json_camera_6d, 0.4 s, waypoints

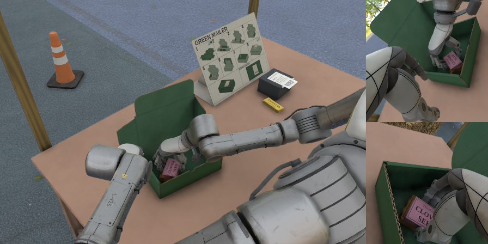R -45 163 1158, -1 73 68, -97 -16 16, 47, tips 13 16 134, 25 79 135, 6 80 135, -11 80 132. L -143 154 969, -4 67 74, -24 71 -66, 39, tips 12 -13 134, 16 -89 136, 7 -47 80, -11 -44 71. Base. Camera 938, 0 -74 -67
{"right": {"position": [-0.045, 0.163, 1.158], "rotation": [-0.231, 0.660, -0.715, -0.973, -0.162, 0.164], "gripper": 0.047, "thumb": [0.013, 0.016, 0.134], "index": [0.025, 0.079, 0.135], "middle": [0.006, 0.080, 0.135], "ring": [-0.011, 0.080, 0.132]}, "left": {"position": [-0.143, 0.154, 0.969], "rotation": [0.970, 0.205, -0.131, -0.240, 0.714, -0.658], "gripper": 0.039, "thumb": [0.012, -0.013, 0.134], "index": [0.016, -0.089, 0.136], "middle": [0.007, -0.047, 0.080], "ring": [-0.011, -0.044, 0.071]}, "base": [0.000, 0.000, 0.000]}

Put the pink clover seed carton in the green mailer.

{"right": {"position": [-0.044, 0.164, 1.160], "rotation": [-0.229, 0.656, -0.720, -0.973, -0.150, 0.173], "gripper": 0.065, "thumb": [0.012, 0.012, 0.134], "index": [0.025, 0.092, 0.135], "middle": [0.006, 0.093, 0.135], "ring": [-0.011, 0.089, 0.132]}, "left": {"position": [-0.143, 0.154, 0.970], "rotation": [0.970, 0.205, -0.131, -0.240, 0.713, -0.658], "gripper": 0.038, "thumb": [0.013, -0.013, 0.134], "index": [0.016, -0.088, 0.136], "middle": [0.007, -0.047, 0.080], "ring": [-0.011, -0.044, 0.070]}, "base": [0.000, 0.000, 0.000]}
